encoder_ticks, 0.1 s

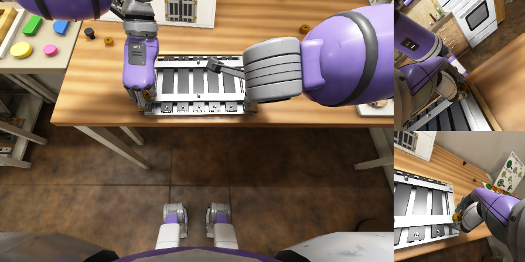R joints 99 43 -99 139 40 -108 125, 384 -137 50, 0 0 -100, 86 -52 0, 24, tips 15 28 124, 24 67 126, 6 66 126, -10 43 56. L joints 113 33 -106 96 119 -94 -125, 379 127 51, -1 0 -100, 99 -10 -1, 23, tips 16 -25 125, 24 -62 126, 6 -64 125, -10 -42 56. Torso joints 454. Base. Head 0 69. Camera 132 0 433, 36 0 -93, 0 -100 0
3180,2537,921,3631,2499,814,3472,24,15,28,124,24,67,126,6,66,126,-10,43,56,3329,2418,838,3143,3399,974,623,23,16,-25,125,24,-62,126,6,-64,125,-10,-42,56,454,0,0,2048,2047,2830

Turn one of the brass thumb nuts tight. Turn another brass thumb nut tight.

3204,2612,881,3668,2430,951,3308,28,15,25,124,24,70,126,6,70,126,-10,42,56,3325,2466,840,3152,3434,1049,738,28,16,-22,125,24,-68,126,6,-68,125,-10,-41,57,455,0,0,2048,2047,2830
